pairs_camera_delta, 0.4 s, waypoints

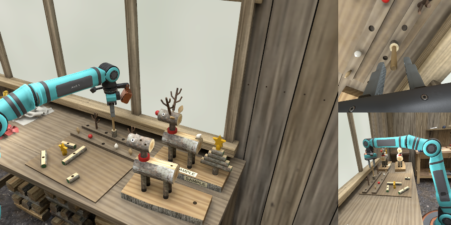R -295 1 1486, -2 86 50, -24 -49 84, 34. Base. Camera 930, 1 -86 -50

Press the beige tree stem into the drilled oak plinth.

position x=-1 y=+40 z=+23 rotation rx=+0.0 ry=+0.0 rz=+0.0 | base forward=+0 left=+0 turn_left=+0.0
